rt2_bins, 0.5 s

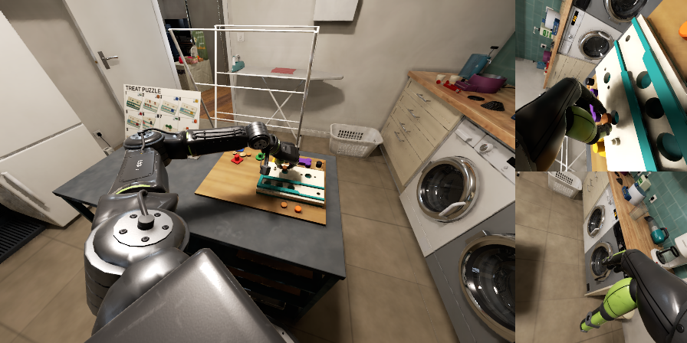R 385 -305 345, 0 0 -100, 100 0 0, 96, tips 15 -12 123, 21 106 124, 4 106 125, -13 107 122, -28 104 102. L 525 346 67, 32 27 -91, -71 71 -4, 8, tips 14 -28 125, 16 -59 126, 7 -44 66, -10 -42 59, -22 -41 53. Base. Head 45 42. Camera 80 60 507, 53 53 -67, 71 -71 0

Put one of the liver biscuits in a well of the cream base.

0 128 128 128 128 128 128 0 128 128 128 128 128 128 128 128 128 128 128 128 128 128 128 129 128 123 128 128 128 255 128 128 128 128 128 128 128 128 128 128 128 128 128 128 128 128 128 128 128 128
